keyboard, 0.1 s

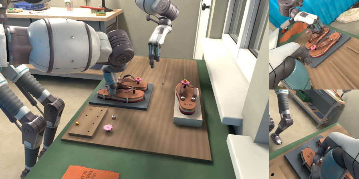R -93 414 749, 1 100 0, -21 0 98, 0, tips 24 44 132, 28 69 134, 8 56 79. L 101 361 980, 1 100 -1, 35 1 93, 47, tips 21 -12 154, 21 -104 155, 9 -54 93. Base. Camera 464, 0 47 88, 100 0 0

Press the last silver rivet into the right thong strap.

R> r6 thumb -1 -5 2 index -1 4 2
